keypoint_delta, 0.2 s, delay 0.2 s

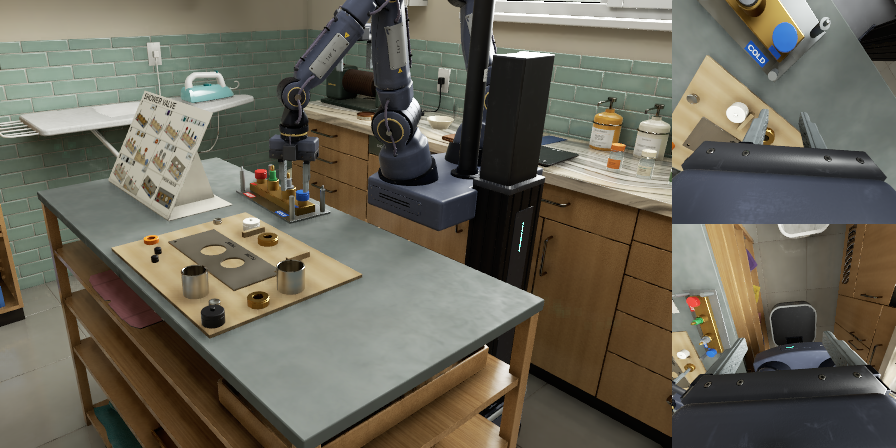R 60 217 1783, 0 100 0, 76 0 65, 110. L -95 447 1318, 0 100 1, 98 0 -19, 44. Base. Camera 563, 0 38 92, 100 -1 0

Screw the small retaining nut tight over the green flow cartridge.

R499500500 L486508378496499546503499447 B500500500
